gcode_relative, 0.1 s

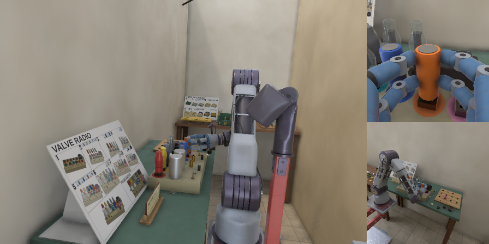R 553 -398 105, 96 25 -12, 26 -97 1, 25, tips 18 -20 146, 18 21 146, -18 19 146, -18 -19 145. Base. Camera 406 777 426, 15 -97 -18, -99 -16 4

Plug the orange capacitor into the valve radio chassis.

G91 G1 X-0.1 Y-0.1 Z-3.2 A0.0 B0.0 C0.0 S9.9
